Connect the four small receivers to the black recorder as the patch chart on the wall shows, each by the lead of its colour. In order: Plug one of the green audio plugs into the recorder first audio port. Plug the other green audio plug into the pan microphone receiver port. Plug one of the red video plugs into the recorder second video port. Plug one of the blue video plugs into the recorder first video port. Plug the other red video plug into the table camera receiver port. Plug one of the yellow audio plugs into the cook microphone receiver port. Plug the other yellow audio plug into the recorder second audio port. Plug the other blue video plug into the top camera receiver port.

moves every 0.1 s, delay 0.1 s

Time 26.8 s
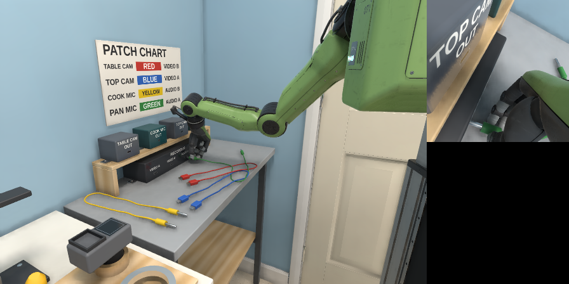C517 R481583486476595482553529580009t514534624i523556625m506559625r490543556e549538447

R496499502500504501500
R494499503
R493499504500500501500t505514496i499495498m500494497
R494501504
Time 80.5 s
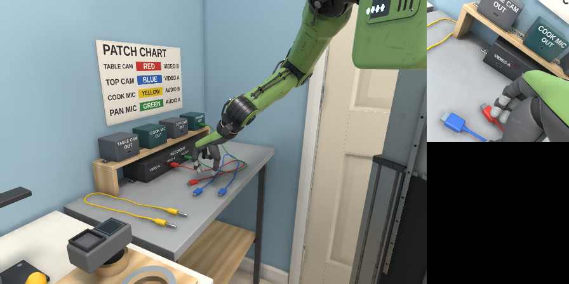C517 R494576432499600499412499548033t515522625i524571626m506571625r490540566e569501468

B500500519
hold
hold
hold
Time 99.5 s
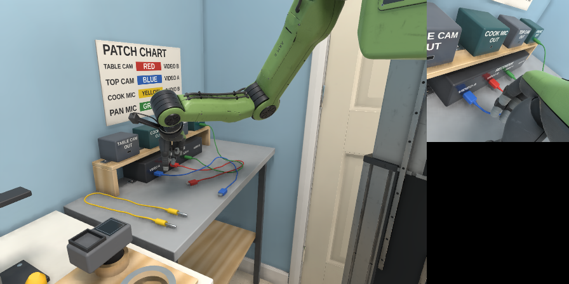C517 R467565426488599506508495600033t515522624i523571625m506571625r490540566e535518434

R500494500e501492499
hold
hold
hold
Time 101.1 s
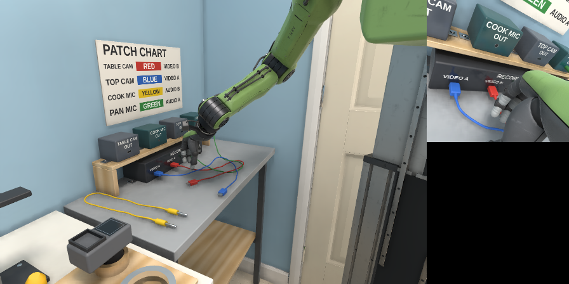C517 R483573443489599504451491587033t515522624i523571625m506571625r490540566e553495460

R521507500498486495500
R513504500499492497500
R505502499499497499500
hold
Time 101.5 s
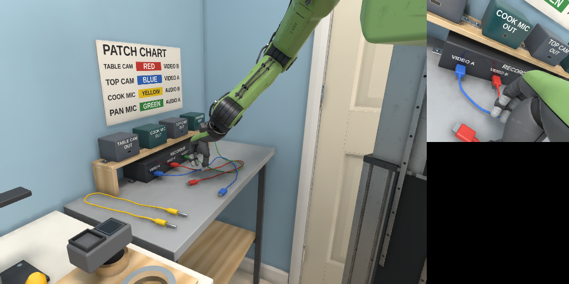C517 R489575443493600500440496580033t515522624i523571625m506571625r490540566e555489464

hold
R500500500
hold
R496506498498501501500
R490518494493503503500
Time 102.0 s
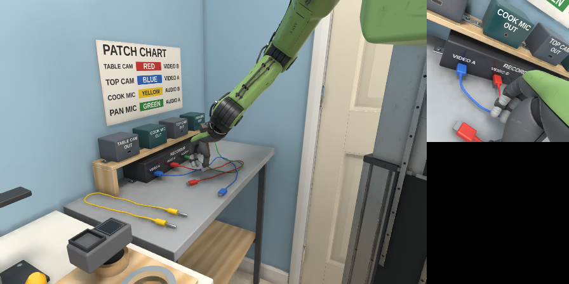C517 R489575443493600500440496580033t515522624i523571625m506571625r490540566e555489464

R488524493491504503500
R491521495494503502500
R495516498497501500500
R498511499
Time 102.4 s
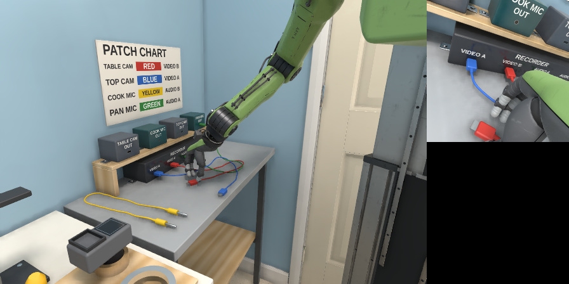C517 R485584440490599491443502582033t515522624i523571625m506571625r490540566e558498459

R500507499499500499500
hold
Rt500504500i500497500m500497501
Rt500505500i500496500
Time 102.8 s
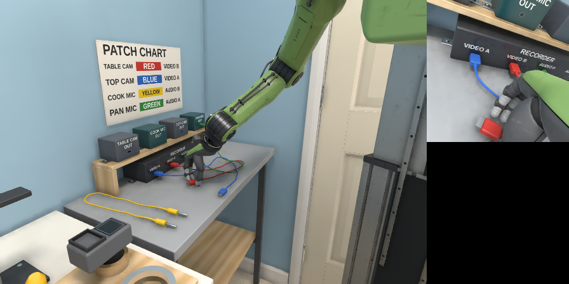C517 R484587440490599490443503582033t515523624i523571625m506571624r490540566e558501457

Ri500496500
R501503499t500504500i500496500m500497501
Rt500504500i500496500
Rt500504500i500496500m500497501
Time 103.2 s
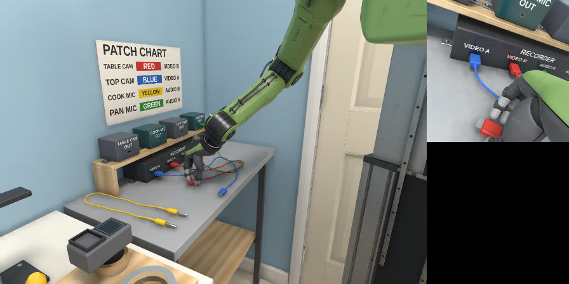C517 R484587440491599490443503582025t515527624i523566625m506568624r490540566e558501457

Rt500504500i500496500m500497501
Rt500504500i500496500
Rt500499500i500501500m500498501
Rm500497502
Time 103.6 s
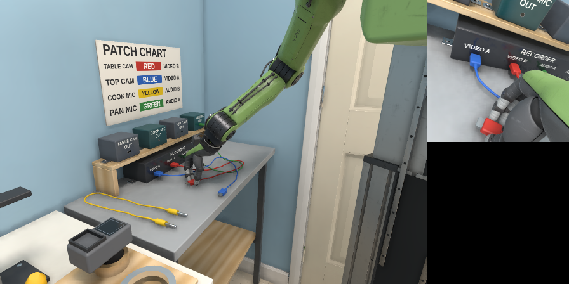C517 R484587440490599490443503582018t515531625i524563626m507565624r490540566e558501456

hold
Rm500497501
Rt500510498i500496499m499500500r500500499
Rt501519495i499492498m499496498r500500497
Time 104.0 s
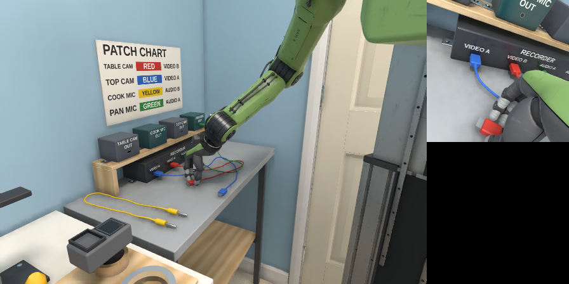C517 R484587440490599490443503582019t515529625i523564625m507562625r490540566e558501457

R501501500t502525492i499489497m499493497
R501492501501501501500t502522492m500492497r500500497
R499481501502501502500i498488496m500490497r500500497
R491474497503505503500t501514495i498490497m500493497
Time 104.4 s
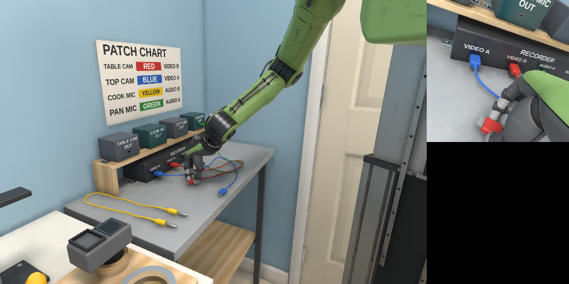C517 R484584440490599491444502583015t515534624i524563625m506563624r490540563e557498459

R484474493504511504500r500500497
R480478490503516504500t502516495m499492497r500500497
R479481488502518503500t502519494i499489497m499491497
R480481485501518502500t502517494i499491497m500492497r500501497
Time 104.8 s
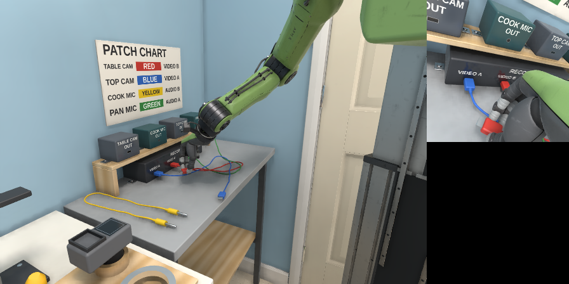C517 R477574437483599498460495591015t515532624i523562625m506563624r490540559e551503454

R483482484500517500500t502515495i499492497m500494497
R490488489500510500500
R496496497500503500500r500501499
R500499501r500502499
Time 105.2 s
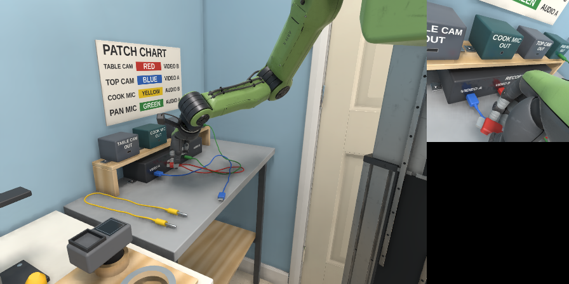C517 R471568431482598502478494597015t515532624i524562625m506563624r490541557e546509447

Rm500493498
R499500500500501500500
R491498501500507501500
R483496503500513503500
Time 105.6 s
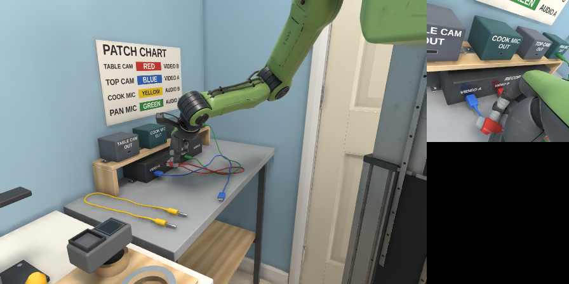C517 R470568432482598502480494598015t515532624i524562625m507563625r490543556e545510445

R479495502499516503500
R480495501499517502500
R481493499499517502500
R482492497498517502500
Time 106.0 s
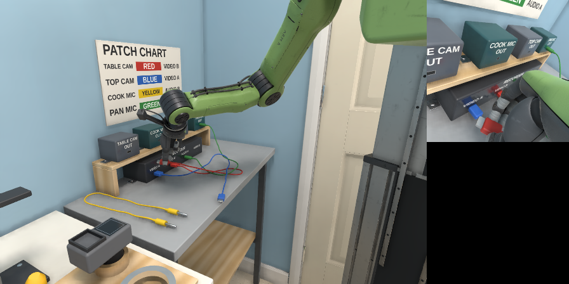C517 R463566433479598505501495600015t515532624i524562625m507563625r490543556e538513439

R483491495498516502500
R482490495498516501500
R481489494498517500500
R480489494497516499500
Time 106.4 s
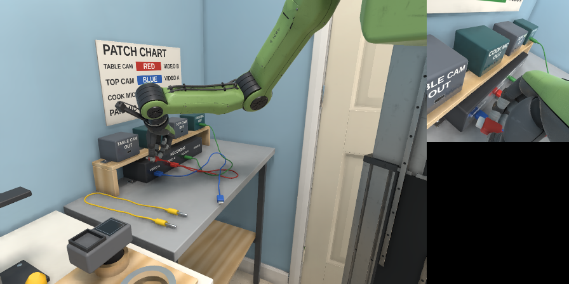C517 R454562431479597508530499596015t515532624i524562625m507563625r490543556e524515428

R479491498497513497500
R480494503497509495500
R483496505497506495500
R487497505498504496500
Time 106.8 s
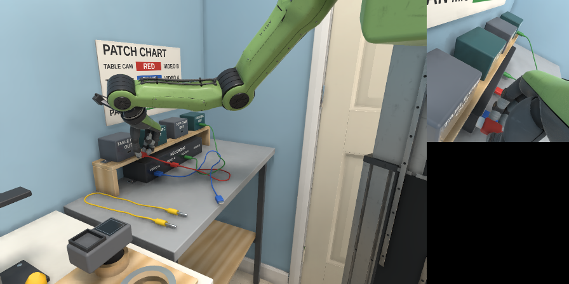C517 R445559430486599507546501589015t515532624i524562625m507563625r490543556e511510420

R494499503t503515496
R499499501500500499500
hold
R500499500500500500500
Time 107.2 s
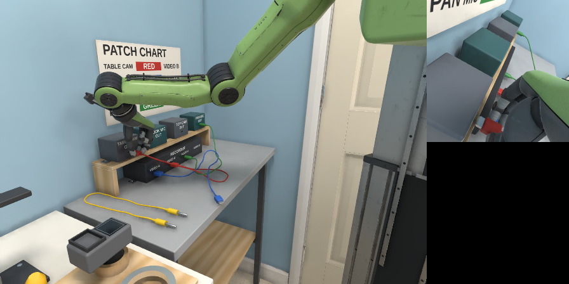C517 R443559431489599505548501588015t515532624i524562625m507563625r490543556e509509418

hold
hold
R500500500
hold
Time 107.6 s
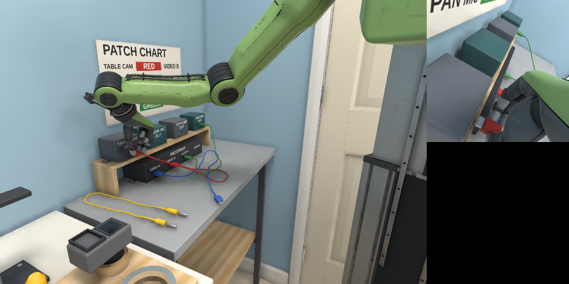C517 R443558431489599505548501588015t515532625i524562625m507563625r490543556e508509418

hold
hold
hold
hold
hold
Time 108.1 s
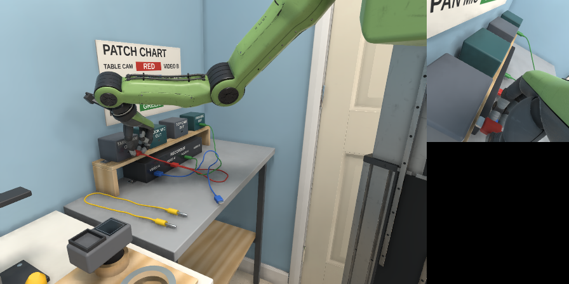C517 R443558432489599505548501588015t515532625i524562625m507563625r490543556e508509418

hold
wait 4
R498500501t503515495m499492496
R496500502499499500500
R495499503
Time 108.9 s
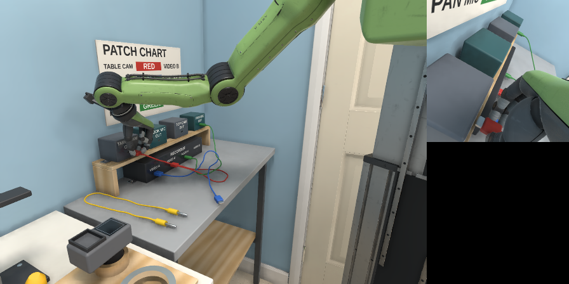C517 R442559432489599505548501588015t516532625i524562625m506562624r490543556e508509418

R495499502499499500500
R495500502
R495500502
R494500503t503518494i499491498
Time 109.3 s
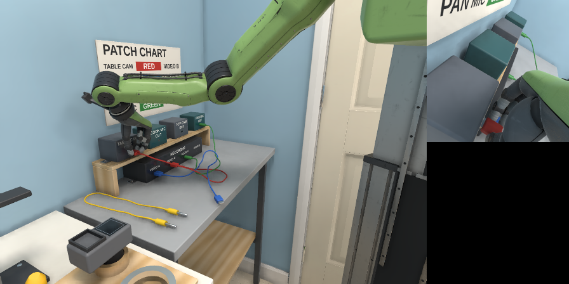C517 R441558433490599504547502588015t515532625i523562625m506562624r490543556e507508418

R493500504499500501500t503520493i499490497m500492497
Rt505523492i498489497m500492497
hold
Rt503521492m500491496
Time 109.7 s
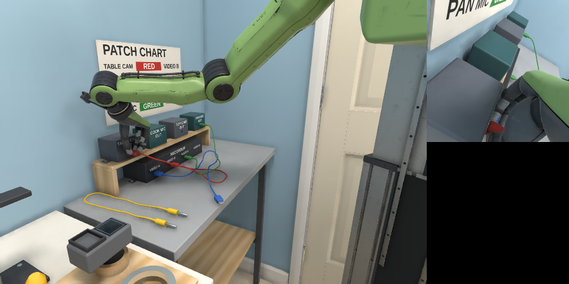C517 R439558433489599503547502588012t515534624i523562625m506561623r490543556e505507418

Ri499489496
hold
R497501502
R495501503
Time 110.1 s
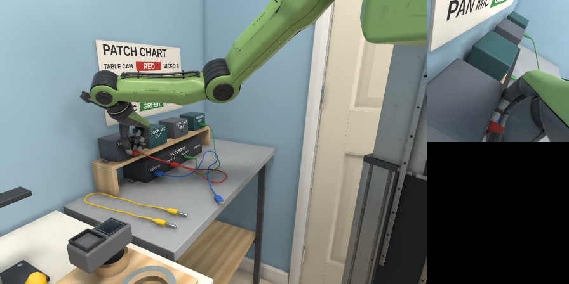C517 R439559434489599503547503588014t514533624i523561625m507562624r490543556e505507418

R495500503
R494500503
R493501503499500501500t506522492
R493501503
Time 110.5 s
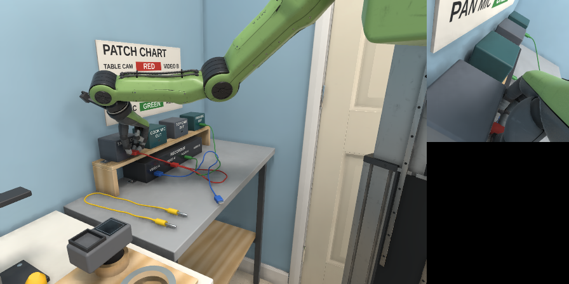C517 R438559434489599502547503588014t513532624i523561625m507562624r490543556e504506417

R493501503
R494501503
R497500501500499501500t508522492
R500500499501499500500t506517495i499492498m499492497
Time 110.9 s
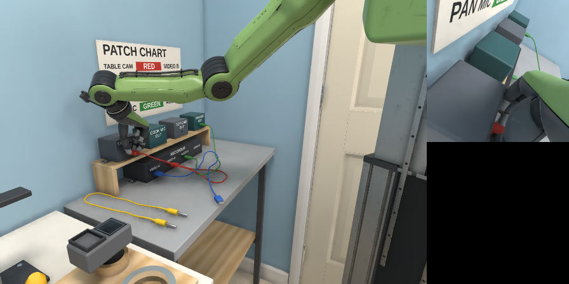C517 R438558434489599503547503588014t513532624i523561625m507562624r490543556e504506417

R501500499t501506498i500497499m500497499
Rt498499500i500501500m500501500
Rt498498500i500502500m500502500
Rt499497500i499503500m500503500
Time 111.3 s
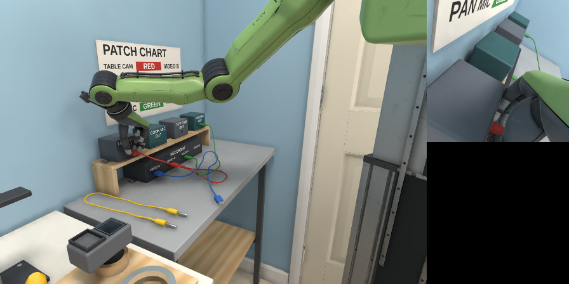C517 R438559434489599503547503588018t513530624i523563625m507564624r490543556e505506418

Rt500497500i500503500m500504500
Rt500497500i500503500
hold
R501500499m500499500
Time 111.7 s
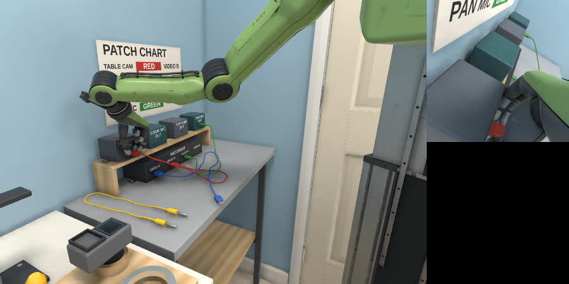C517 R438559434489599503547503588025t513527624i523566625m507568624r490543556e505506418

R507502496501500501500m500497500
R513504493502500501500t500498500m500498500r500500501
R517504491502500501500
R516503491502501501500t500499500i500499500
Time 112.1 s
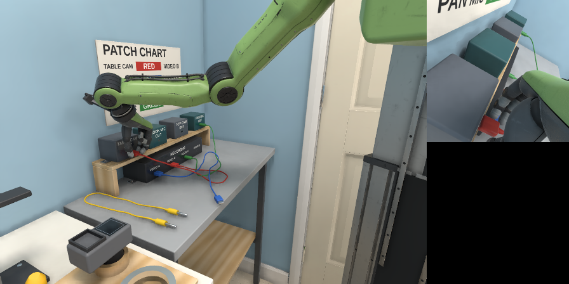C517 R443560431488599505547501588026t513526624i523567625m507566624r490543556e510510419

R510502495501500501500t501500500i501500500m500501500r500498504
Rr500498504
R500500500500500500500t502500500i500501500m499501501r500499505
Rt502505500i500496500m499497501r500499507
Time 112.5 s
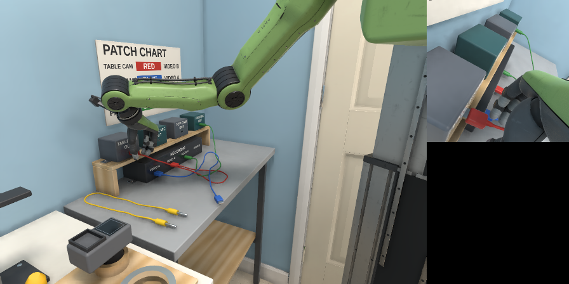C517 R445560430487599506547501588026t513526624i524567625m507567624r490541560e512511420

Ri500495500
Rt501505500i500495500m500495500
Rt500504500i500495500m500495500
Rt500504500i500495500m500495500
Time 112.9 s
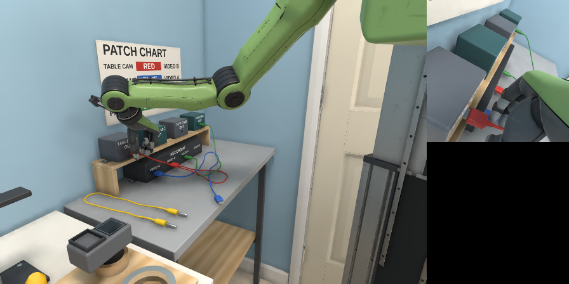C517 R445560430487599506547501588016t515531624i524561625m506563626r490540566e512511420

Rt500504500i500495500m500494500
Rt500504500i500495500m500494500
Rt500504500i500494500m500494500
Rt500504500i500494500m500494500
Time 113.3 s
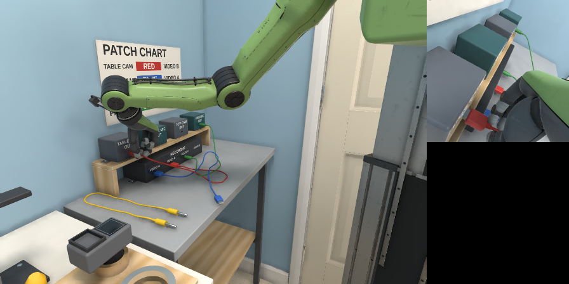C517 R446560430487599506547501588005t515536624i524556626m506556626r490540566e512511420

Rt500505500i500493499m500494499
R499500500t500505500i500498499m500493499
Rt500506500m500493499
Rt500507498i499494499m500496498
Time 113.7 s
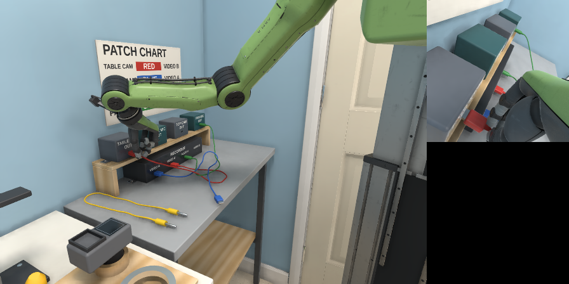C517 R446560430487599506547501588001t515537625i524554626m507552627r490540566e512511420

R497500501t501516494i497489497m499491495r500500498
R496500502t502525490i496485495m498487492r500500497
R494499503t502527489i496484494m498486492
R492499503r500500497
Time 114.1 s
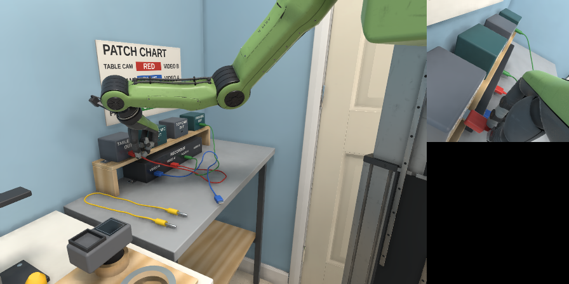C517 R446560431487599506547501588000t515538625i524551626m506550626r490540564e511511419

R490499504499500501500t503526489r500500497
R486498503499499502500t502521492i496491496m500490495
Rt501516495i496495498m500495498r500500497
Rt500512496i497497499m500497499r500501498
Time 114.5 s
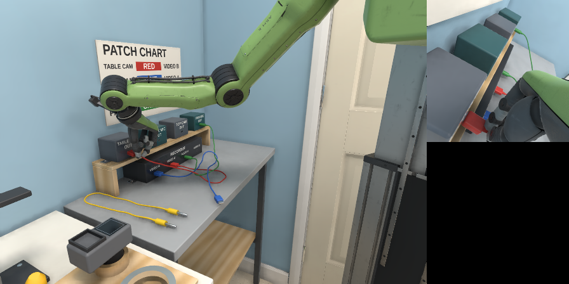C517 R445560431488599506548501588000t516537626i524548625m507547625r490540560e510510419

Rt500513496r500501500
Ri499495498
Rr500500502
hold
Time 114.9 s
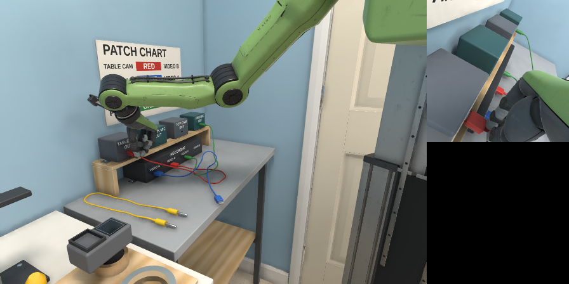C517 R445560431488599506548501588000t515537626i524550626m506547625r490541560e510510419

R496501501
R500501498501499501500
Rt500508497i500498499m500502499r500500501
R499501499500500500500t500499498i500508500m500511500r500499503
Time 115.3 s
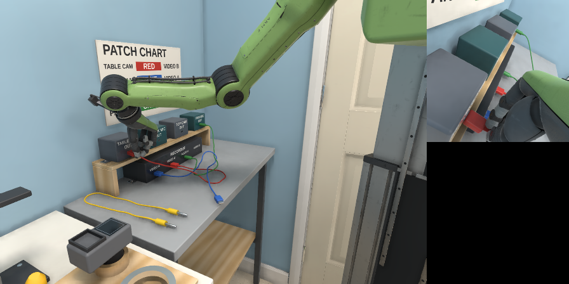C517 R445560431487599506547501588000t516537626i524551626m506548625r490541561e511511419

Rt499493499i500512500m500516500r500499505
R499501499t499491499i500513500m500515500
Ri500512499
Rt500497500i499506499
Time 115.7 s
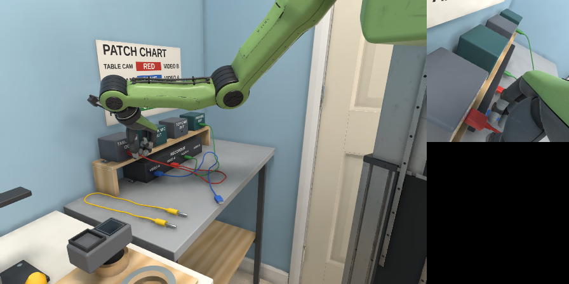C517 R444560430487599506547501588018t515530624i524563626m506563625r490540566e511511419

Ri499501500m500500501
hold
R502500499
R502501499
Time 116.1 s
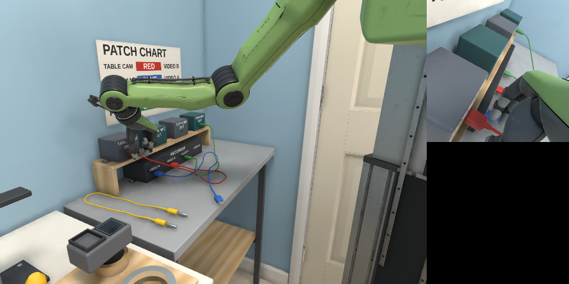C517 R445560430487599506547501588021t515529624i523565625m506565626r490540566e511511419

R502501499
hold
hold
R500500500
hold
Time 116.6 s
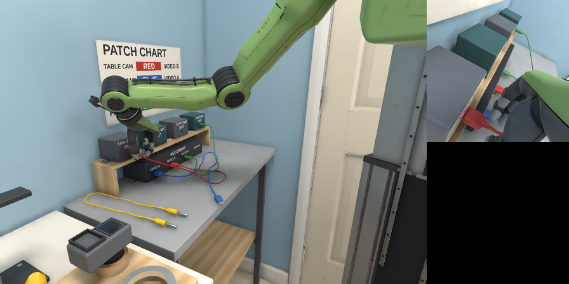C517 R445561430487599506547501588021t515529624i523565625m506565626r490540566e512511419

R500502500
R499504500
hold
R500501500
hold
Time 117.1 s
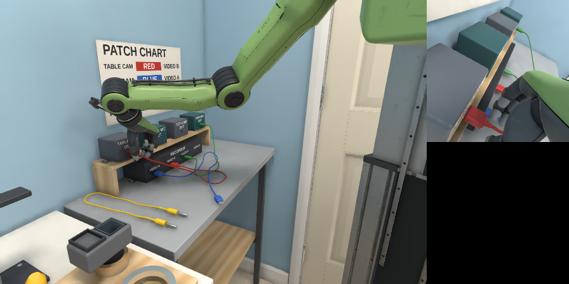C517 R445562430487599506547501588021t515529624i523565625m506565626r490540566e512511419

Rt500505500i500495500m500494500
hold
Rt500505500i500495500m500494500
Rt500504500i500495500m500494499
Rt500504500i500495500m500494500
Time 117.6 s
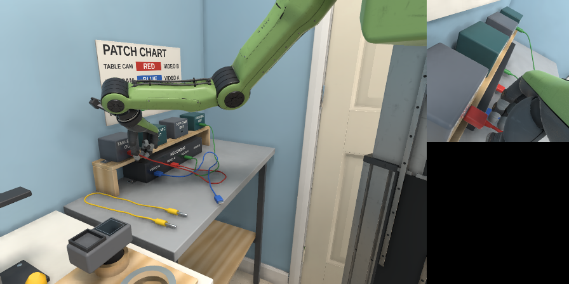C517 R445562430487599506547501588011t515533624i523560625m506559626r490540566e512511419

Rt500504500i500495500m500494500
Rt500504500i500494500m500495500
Rt500504500i500494500m500494500
Rt500505500i500494499m500494499
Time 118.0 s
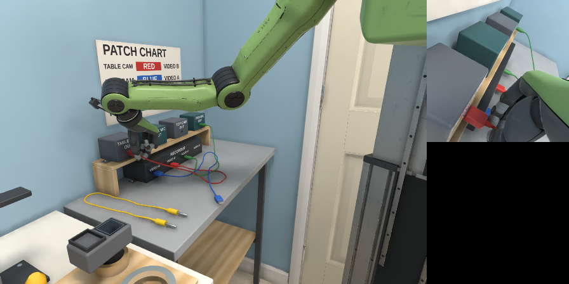C517 R445562430487599506547501588001t515537625i524554626m506552626r490540566e512511419

Rt500506500i500498499
R499499500i499498499m500497498
Rt501512496i498493498m499493497r500500499
R498498501t502519492i497489496m498489494r500500497
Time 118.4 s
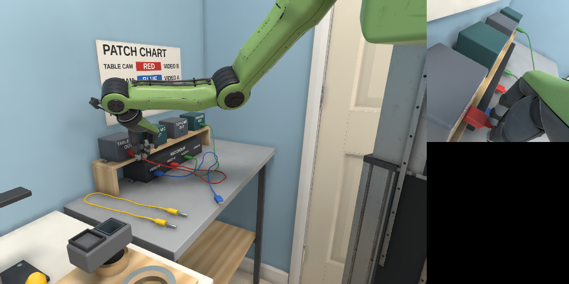C517 R445562430487599506547501588000t515538626i524553626m507551627r490540566e512511419

R497498501t501514495i498490497m499491496
R496498501t502515495r500500497
R495498502t502517494i498491497m500491496r500500497
R493498503500500501500t502520493i497489496m498490495r500500497
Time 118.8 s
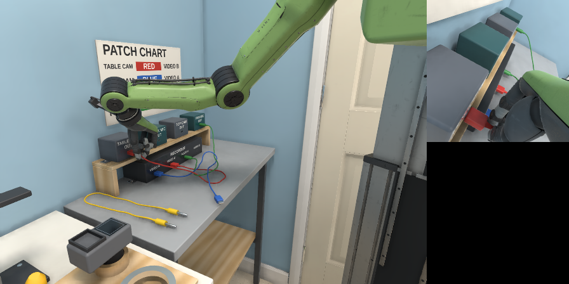C517 R445561431487599506548501588000t515539625i524551626m507548626r490540563e511511419

R492499503t503522491i496489495m498490494r500500497
R491499503499499501500t503524490i496488495m498489493r500500497
Rt505526489i496487495m501488493
Rr500501497
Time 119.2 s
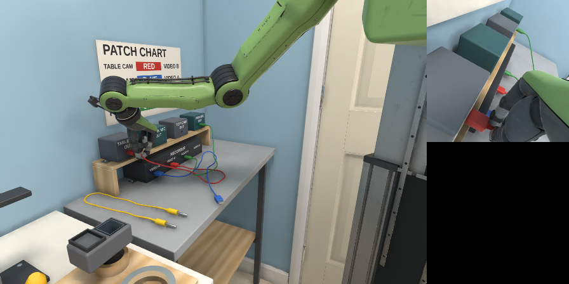C517 R444561431488599505547501588000t513540625i524550626m505548625r490540559e510510419

hold
hold
R496500499t503521491i497490496m500491494r499500500
R500500497t502506496i500502499m501504498r500499504
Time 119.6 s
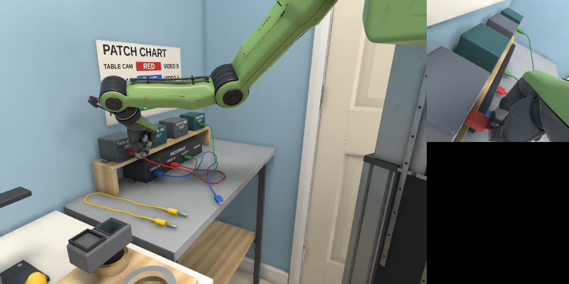C517 R445561431488599505548501588000t514540625i524550626m506548626r490541557e511510419

R500500498500499501500t501489500i500516501m500518500r500499508
R499498499500499501500t499496501i499506500m499507501r500499508
R503491499502497504500t500490502i500510500m499510501
R508485499504494507500t500490500i500511498m499509500
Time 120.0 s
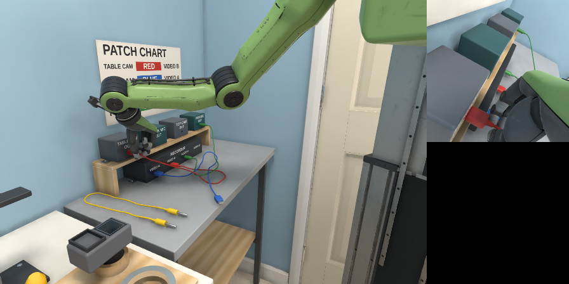C517 R444560430485599506546501589010t515534625i524560626m507559626r490540564e513511421

R515484501505492508500t500491499i499511498m499509499r500500501
R521487502505490507500i499506500
R529491504506489505500t500498500i499500501
R537494506507488503500i500498501
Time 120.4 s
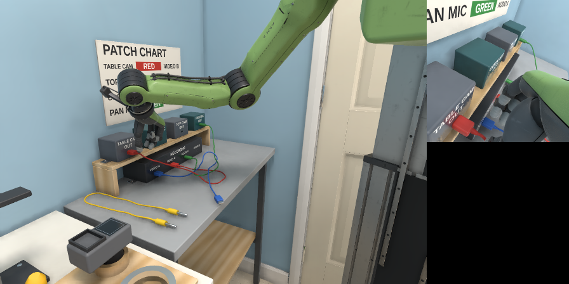C517 R450554431474596510536500593028t515526624i524570624m506568625r490540566e521513429

R542494505507486501500
R544493503506485500500
R545492498504485499500
R545492494503485497500
